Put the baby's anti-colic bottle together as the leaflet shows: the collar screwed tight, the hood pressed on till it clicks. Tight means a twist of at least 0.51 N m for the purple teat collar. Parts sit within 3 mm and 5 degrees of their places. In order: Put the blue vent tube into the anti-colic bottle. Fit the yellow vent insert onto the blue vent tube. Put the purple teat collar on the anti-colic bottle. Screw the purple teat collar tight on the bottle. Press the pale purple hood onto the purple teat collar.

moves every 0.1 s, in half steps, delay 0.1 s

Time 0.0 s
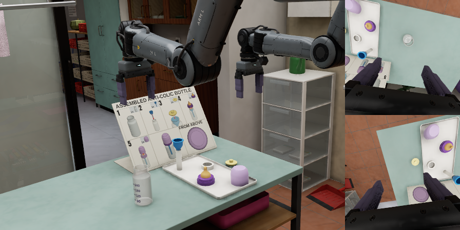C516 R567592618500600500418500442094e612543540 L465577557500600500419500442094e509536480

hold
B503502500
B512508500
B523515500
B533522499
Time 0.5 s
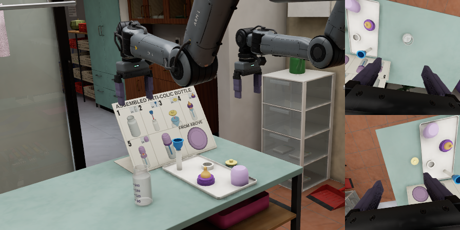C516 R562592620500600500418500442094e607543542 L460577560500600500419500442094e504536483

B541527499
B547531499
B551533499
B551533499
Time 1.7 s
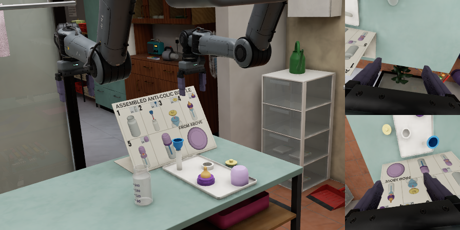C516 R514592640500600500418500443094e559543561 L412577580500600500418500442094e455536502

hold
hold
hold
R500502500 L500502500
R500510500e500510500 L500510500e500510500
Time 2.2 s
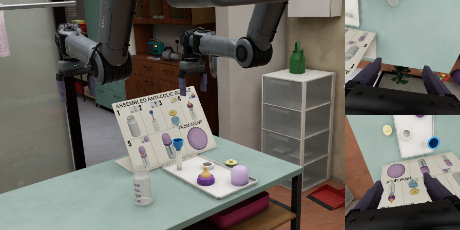C516 R514592640500600500418500443094e559543561 L412577580500600500418500442094e455536502

R500522500e500524500 L500522500e500524500
R501536498e500536500 L501536498e500536500
R500546500e500540500 L500546500e500540500
R500550500e500542500 L500550500e499542497
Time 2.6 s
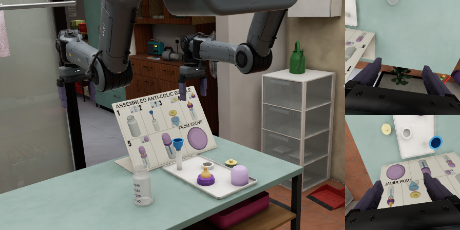C516 R514600640500600500418500443094e559550561 L412584580500600500418500442094e455543502

R500546500e500540500 L500546500e499542497
R500542500e500540500 L500542500e500540500
R500540500e500540500 L500540500e500540500
R500538500e500540500 L500538500e500540500
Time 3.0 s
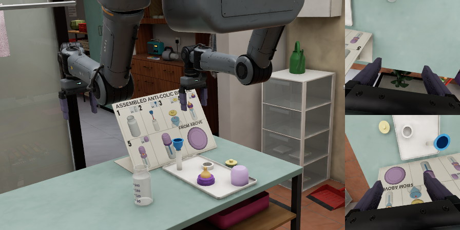C516 R514610640500600500418500443094e559559561 L412594580500600500418500442094e455552502

R500538500e500540500 L500538500e500540500
R500538500e500540500 L500538500e500540500
R500540500e500540500 L500540500e500540500
R500540500e500540500 L500540500e500540500
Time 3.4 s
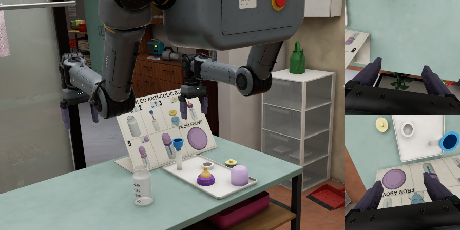C516 R514618640500600500418500443094e559565561 L412602580500600500418500442094e455559502

R500536500e500540500 L500538500e502540501
R500528500e500540500 L500528500e501538503
R500514500e499526502 L500514500e501524503
hold
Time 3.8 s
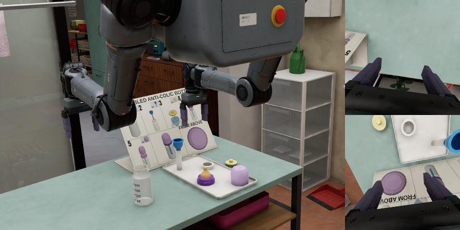C516 R514625640500600500418500443094e559575561 L412609579500600500418500442094e455569502

R499500502
hold
hold
hold
R498500499508494502500 L503502495503508506500
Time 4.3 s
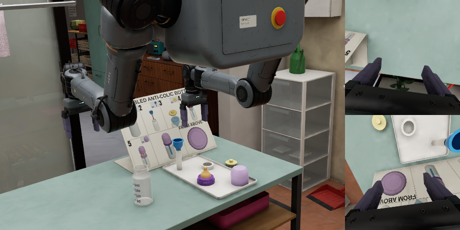C516 R514625640500600500418500443094e559575561 L412609580500600500418500442094e455569502

R497498498517486503500 L507504488508518514500
R494500494532476505500 L514512476516534528500
R490496497544466507496 L518514469522548538500
R488496493548462509500 L524514466522554542500
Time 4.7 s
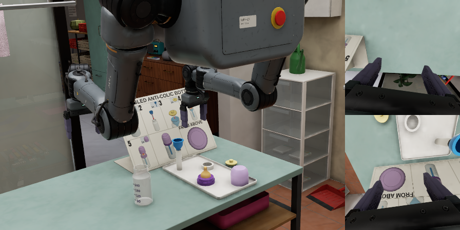C516 R513624640496598518427509433094e569579555 L414610576485598510409491459094e457576487

R485492494549462512500 L524510470520554546500
R482488494544462512500 L522508474516550541500
R484490491536466509500 L521508475511544534500e397464399
R486490492532470509500 L518506480509540533500e392446424
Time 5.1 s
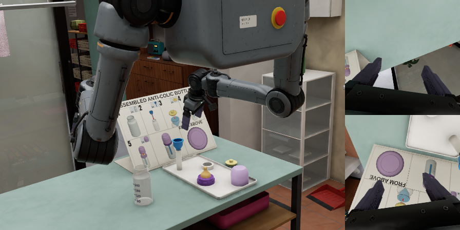C516 R509622638480586547447530421090e588580550 L419613569463587533407463493094e438574460

R488488493532472509496 L518504480509538533500e388430447
R487488490529472510500 L517506478507534532500e396422472
R486488488527470509500 L516506479504532530500e416426498
R485486489527470509500 L516508479501532531500e439440514
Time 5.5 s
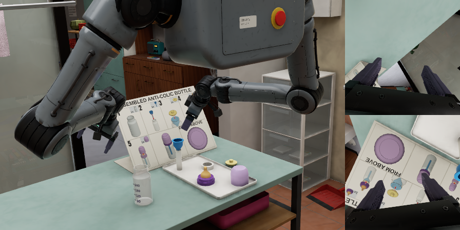C516 R507620636465574558460544420086e599578550 L423613565455576547418444513094e420562454

R488486489526470508497 L517508478503534532500e461462519
R485484482526464508500 L522508474501538538500e477476524
R482480476527456506500 L524508470500542544500
R479476472526450503496 L527508469500544548500
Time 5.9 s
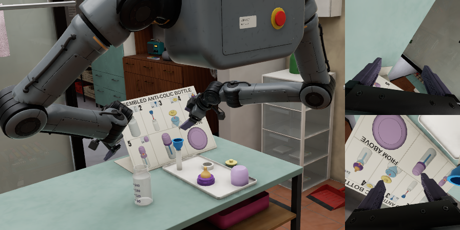C516 R503616632443557559480560423083e611572552 L428615559452561563446423534094e410551458

R476476465524440495500 L534510464499552557500
R476476458521432484500 L542510459497558565500
R477482457514432471500 L547512455498560568500e515516462
R480490459512436459495 L549514454500560569500e517514443
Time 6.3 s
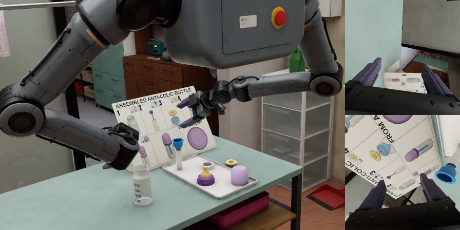C516 R498611624425554537519573434079e618564566 L436617551459542581501411546094e412553455

R489500464512442451500 L549518450499560571500e509504452
R493508468512448447500 L550518453499560571500e501494466
R495516472511450444500 L548524456501560570500
R499522474511450441495 L546534457504560569500
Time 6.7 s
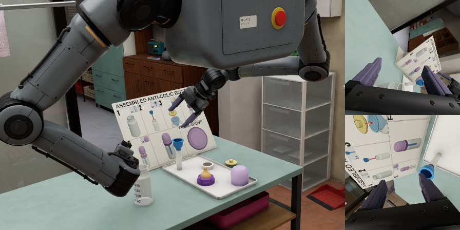C516 R495611616435575515563564455074e611558579 L446620542479528594558426535094e413554448

R500528477510450439500 L542546464507560568500e500500496
R499530478507448439500e369458575 L536558470512560567500e507510504
R499530481505452443500e371438571 L527566476516554560500
R503526488504460449497e378432557 L521568487518548552500
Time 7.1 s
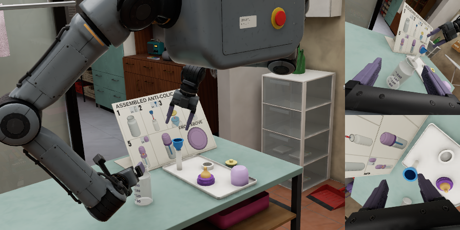C516 R495618609475597501597525495069e581549598 L456632532515518597596473490094e415556449

R503518490503470463500e404440539 L513556494516534537500
R502510497502480476500e436454523 L506536497510520522500
R503506499501490487500e465476510 L504518500504510509500
R500502500
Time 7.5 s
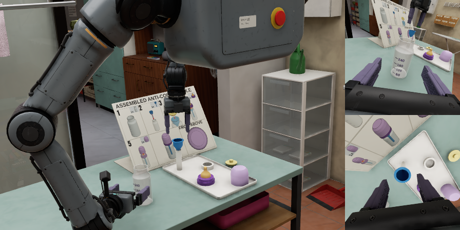C516 R495622608498600500599502514066e568541604 L458642531532514594595499468094e419561453

hold
hold
R500504500 L502502508
R500508500e498494503 L506504522
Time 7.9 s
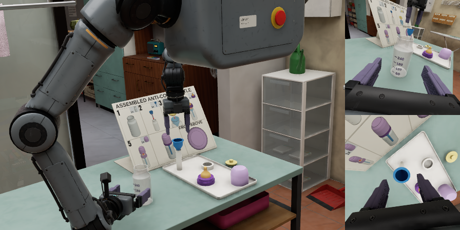C516 R495622608500600500599500516066e566540604 L458642531533514593594500466094e420561454

R499516502e495492504 L515506543
R497522505e494494503 L521508560
R498524503e493496500 L523510569
R497520501e496498500 L522510566
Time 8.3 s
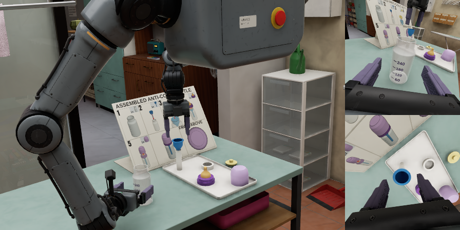C516 R495627608500600500599500516066e565538605 L462644542533514593594500466094e423564461

R498518499e495498501 L517508554
R500516500500500500487e496496502 L513506537499500502482
R501514498 L509504528
R498510499 L507504520
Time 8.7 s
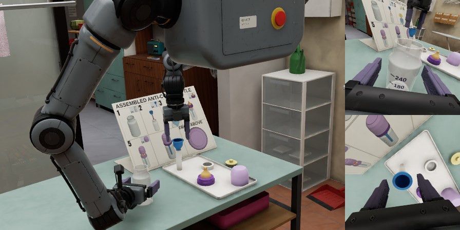C516 R495630608500600500599500516066e564538605 L465646553533514593594500466094e426566466

L505502512
hold
hold
R502500501500500500488 L499502497500500500460
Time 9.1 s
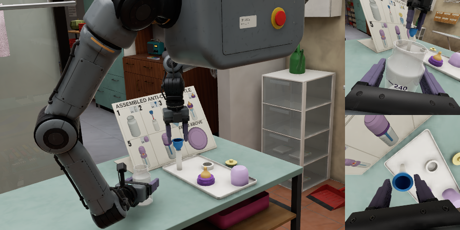C516 R495631608500600500599500516053e563538605 L466646555533514593594500466076e426567467

L499502497500500500460
L500500500500500500490
L500500500500500500490
R500498500 L500500500500500500490
R500488500500500500496e500484507
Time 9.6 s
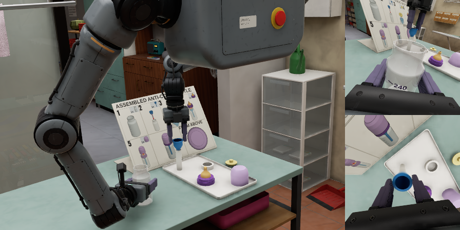C516 R495631608500600500599500516044e563538605 L466646555533514593594500466065e426567467

R500472500e498468515
R499446502e499446525
R500424500e498426531
R498408496e494412531
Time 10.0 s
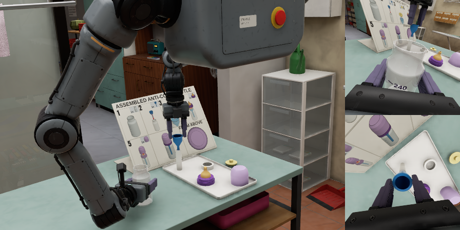C516 R495623608500600500599500516044e563527610 L466646555533514593594500466065e427567467

R494406487e488408525
R479428460e471420514
R462454430e444432500
R456472412e430448490 L499500497
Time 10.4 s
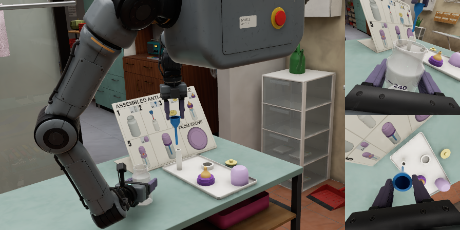C516 R491605602500600500599500516044e557509613 L466646555533514593594500466065e427567467

R454480411e429464482
R454484411e428468477
R452484410e426478472
R452484410e429490466
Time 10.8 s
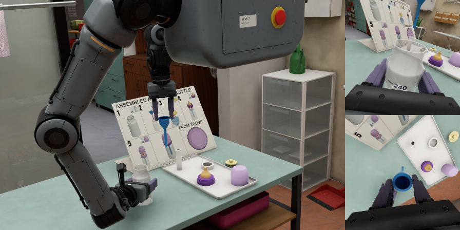C516 R481601582500600500599500516044e541502608 L466646555533514593594500466065e426567467

R452488408e424480459
R453496409e423488453
R454502411e429502450
R456506417e435514449
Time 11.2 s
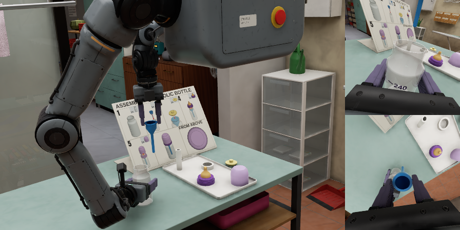C516 R471599562500600500599500516044e524501598 L466646555533514593594500466065e426567467

R461512427
R475518451
R488520477
R497512494
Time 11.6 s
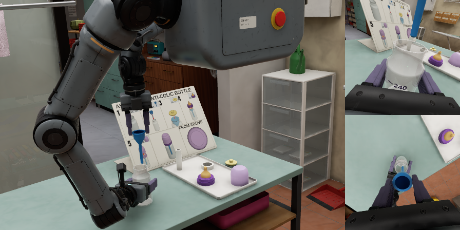C516 R464602548500600500599500516044e516505590 L466646555533514593594500466065e426567467

hold
R500500500
hold
R500504500
R500514500
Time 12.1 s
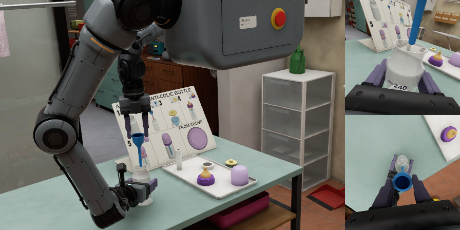C516 R463603548500600500599500516044e516505590 L466646555533514593594500466065e426567467

R500530500
R501558498
R498580499
R498580499
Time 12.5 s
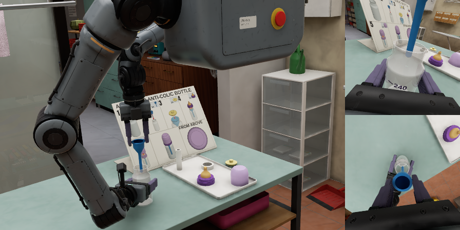C516 R463613548501600500599500516044e515513588 L466646555533514593594500466065e426567467

R499566497
R500548500
R500534500
R500526500
